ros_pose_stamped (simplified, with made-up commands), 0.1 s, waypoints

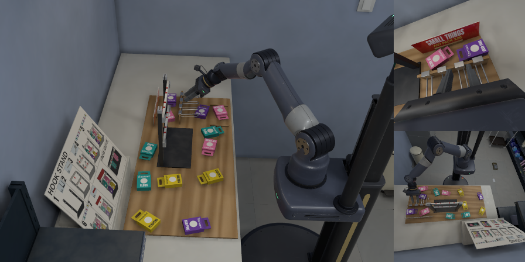R 549 -511 81, 73 0 -69, 0 -100 0, 34. Base. Camera 498 1147 1277, 0 -76 -65, -100 -2 3
pose: {position: {x: 0.5488, y: -0.5109, z: 0.0812}, orientation: {x: 0.918, y: -0.002, z: 0.396, w: 0.000}}
gripper: {position: 0.0339}
base: {forward: 0.0000, left: 0.0000, turn_left: 0.000}

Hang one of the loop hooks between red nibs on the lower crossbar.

pose: {position: {x: 0.5468, y: -0.5110, z: 0.0512}, orientation: {x: 0.919, y: -0.004, z: 0.394, w: -0.003}}
base: {forward: 0.0002, left: -0.0005, turn_left: 0.000}
